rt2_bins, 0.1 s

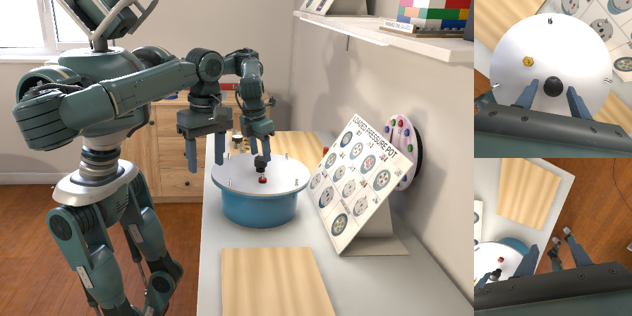R 444 -202 294, 0 0 -100, -51 -86 0, 58. L 459 139 187, 12 17 -98, 80 -60 -1, 56. Base. Camera 787 -902 635, -33 86 -39, 93 37 1

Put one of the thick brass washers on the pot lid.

0 128 128 128 128 128 128 121 123 138 131 127 129 128 165 128 128 128
